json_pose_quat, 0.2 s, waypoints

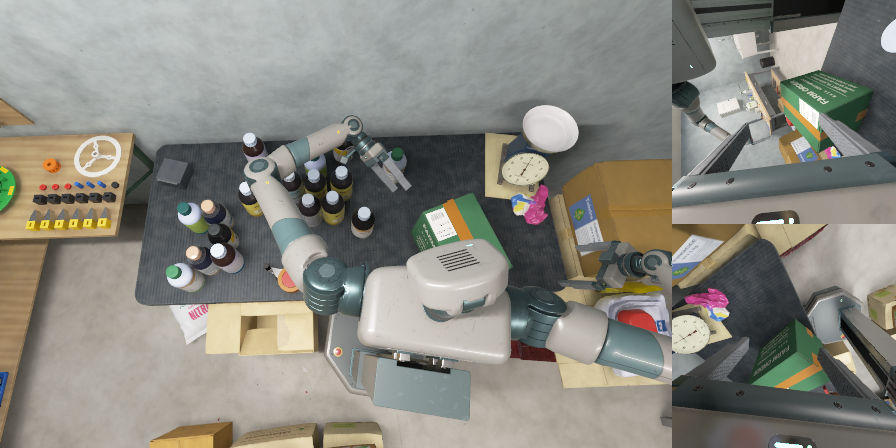R 300 -518 1126, 15 31 -94, -90 44 0, 128. L 488 61 1153, -55 -74 -38, 34 22 -91, 128. Base. Camera -56 182 2279, 32 6 -95, 15 -99 -2
{"right": {"position": [0.300, -0.518, 1.126], "rotation": [0.148, -0.519, 0.837, 0.093], "gripper": 0.128}, "left": {"position": [0.488, 0.061, 1.153], "rotation": [0.137, -0.315, -0.769, 0.539], "gripper": 0.128}, "base": [0.000, 0.000, 0.000]}

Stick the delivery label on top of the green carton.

{"done": true}
